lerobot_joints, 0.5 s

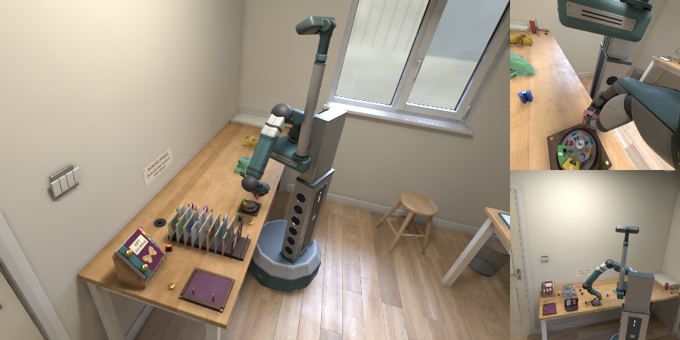R joints -99 59 85 82 -138, 31 389 89, 44 -20 -88, -39 -92 2, 9, tips 16 33 125, 20 57 126, 4 58 126. Torso joints 701. Base. Camera -641 1326 967, 51 -67 -53, -76 -65 9
{"j1.pos": -99.2, "j2.pos": 58.7, "j3.pos": 85.5, "j4.pos": 82.1, "j5.pos": -138.3, "grip.pos": 10, "thumb_x.pos": 15.6, "thumb_y.pos": 33.2, "thumb_z.pos": 125.4, "index_x.pos": 20.3, "index_y.pos": 56.9, "index_z.pos": 126.2, "middle_x.pos": 4.1, "middle_y.pos": 57.8, "middle_z.pos": 125.7, "t1.pos": 700.9, "forward.pos": 0.0, "left.pos": 0.0, "turn_left.pos": 0.0}

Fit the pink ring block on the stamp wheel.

{"j1.pos": -99.1, "j2.pos": 60.0, "j3.pos": 84.2, "j4.pos": 83.1, "j5.pos": -140.1, "grip.pos": 0, "thumb_x.pos": 17.7, "thumb_y.pos": 46.2, "thumb_z.pos": 121.4, "index_x.pos": 20.3, "index_y.pos": 46.0, "index_z.pos": 122.3, "middle_x.pos": 4.3, "middle_y.pos": 55.8, "middle_z.pos": 124.6, "t1.pos": 700.9, "forward.pos": 0.0, "left.pos": 0.0, "turn_left.pos": 0.0}
